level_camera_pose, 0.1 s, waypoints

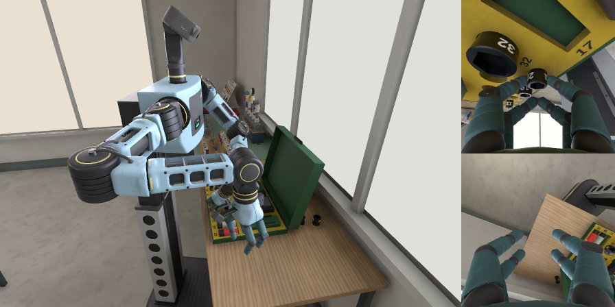R 35 496 485, 3 100 -1, -56 2 83, 43, tips 19 -30 131, 19 29 131, -19 29 131, -19 -30 131. L -85 758 960, -37 83 42, -76 -1 -65, 25, tips 19 19 131, 19 -23 131, -19 -7 127, -19 7 127. Base. Camera 812, 0 45 89, 100 1 0
R509624371503600499444502583043t500500500i500500500m500500500r500500500 L479690490463583542424499435025t500500500i500500500m500500500r500500500 B500500500

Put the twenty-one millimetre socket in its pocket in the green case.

R509624371503600499444502583042t500501500 L479690490463583541425499434028t500502499i500498500m500497500r500502500 B500501499
